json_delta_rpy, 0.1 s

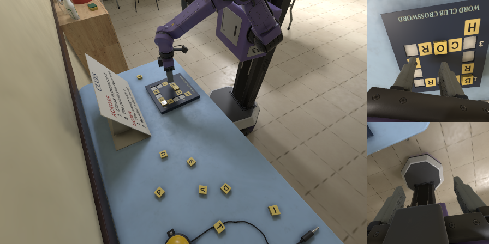R 334 -119 248, 1 0 -100, 0 -100 0, 94. L 539 162 84, 1 0 -100, 15 99 0, 44. Base. Camera 685 888 673, -16 -58 -80, -94 33 -5

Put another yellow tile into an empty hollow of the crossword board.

{"base": {"forward": 22.0, "left": 0.0, "turn_left": 0.1}}
